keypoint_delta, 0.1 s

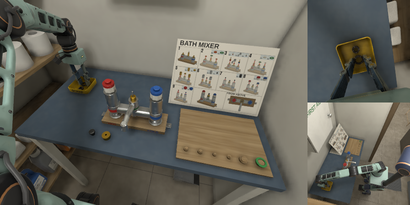R -382 499 648, 1 100 -1, -98 1 21, 35. Base. Camera 528, 1 71 70, 100 -2 0

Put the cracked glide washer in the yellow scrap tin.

R500502500467500507533500493 B500500500
